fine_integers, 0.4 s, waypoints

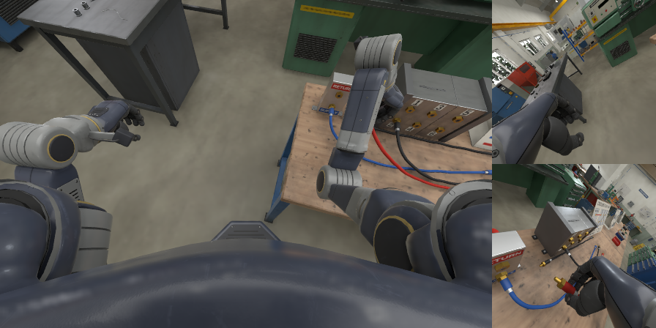R 477 -383 1056, -3 0 -100, 11 -99 0, 11, tips 16 33 124, 22 60 126, 4 58 125, -13 55 122, -28 55 109. L 385 298 1097, 20 0 -98, -98 0 -20, 25, tips 15 -27 124, 21 -67 125, 5 -67 125, -12 -68 121, -27 -70 109. Base. Head 0 66. Camera 92 0 1521, 41 0 -91, 0 -100 0
47711,-38349,105560,-31357,-1750,454,1147,1559,3260,12407,2193,6028,12565,401,5787,12526,-1254,5540,12186,-2760,5469,10938,38469,29814,109713,-21099,21195,-2234,2544,1474,-2667,12415,2099,-6736,12539,457,-6686,12499,-1233,-6786,12134,-2735,-6973,10876,0,0,0,4,11502

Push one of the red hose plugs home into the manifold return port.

52181,-33074,99686,-31202,2771,678,0,1705,5500,11553,2072,4642,12055,435,5124,12229,-1205,5144,12015,-2749,5554,10939,38495,29860,109681,-21098,21195,-2257,2555,1470,-2655,12416,2094,-6753,12537,459,-6691,12496,-1277,-6746,12139,-2713,-6900,10959,0,5,1,6,11492
